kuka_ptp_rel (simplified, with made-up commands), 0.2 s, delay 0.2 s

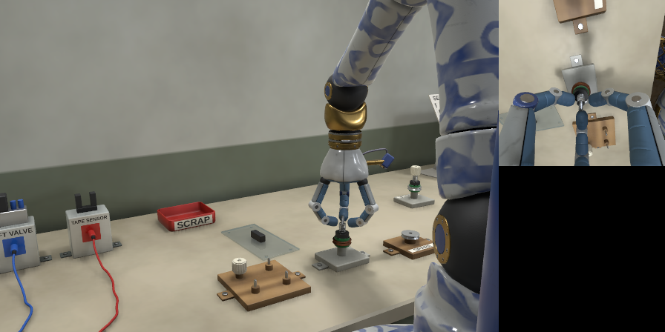R joints 31 18 15 115 -6 48 -152, 441 -124 77, 0 0 -100, -76 65 0, 23, tips 0 -20 133, 16 10 133, -17 10 133. Torso joints 499. Base. Camera -187 387 379, 87 -44 -23, -45 -89 -3

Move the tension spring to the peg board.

PTP_REL {A1 0.00, A2 0.15, A3 -0.03, A4 -0.10, A5 -0.04, A6 -0.02, A7 0.00}
GRIP(23.1)
